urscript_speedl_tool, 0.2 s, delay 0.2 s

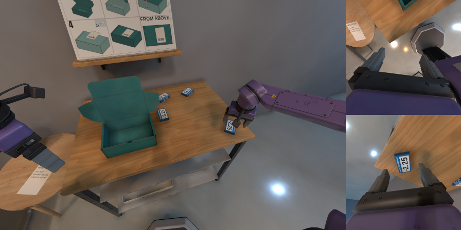R 294 462 416, 12 96 26, -92 1 40, 79. L -321 299 154, 0 100 1, 91 0 -41, 94. Base. Head -5 45. Camera 553, 0 71 70, 100 0 0

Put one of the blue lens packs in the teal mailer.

speedl(in_tool([0.002, -0.005, 0.011, 0.00, 0.00, 0.00]), a=5) # right
rq_move(41) # right
speedl(in_tool([0.000, 0.000, 0.000, 0.00, 0.00, 0.00]), a=5) # left
rq_move(0) # left
set_base([0.000, 0.000, 0.00])
set_head([0.00, 0.00])
